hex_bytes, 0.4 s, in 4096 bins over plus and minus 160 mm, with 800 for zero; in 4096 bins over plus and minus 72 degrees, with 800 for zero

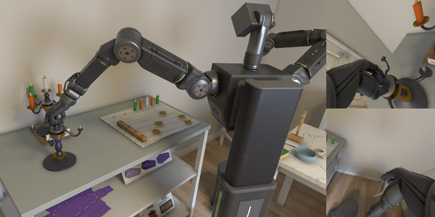R 557 359 1463, 0 100 0, -24 0 97, 81, tips 13 -10 103, 18 89 104, 3 90 105, -11 90 102, -24 88 86. L -401 539 922, 0 100 0, 89 0 46, 18, tips 13 -24 104, 21 -53 105, 6 -55 105, -8 -35 47, -18 -35 43. Base. Camera 1543, 4 42 91, 100 -9 0

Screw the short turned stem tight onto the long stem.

7F68008038008008000008008008008008008008008008008008008008008008007F77FE82D8007FE8E8FA78007EE7F980080E8087F580E7FE7F47F58027FC7F4801800800800
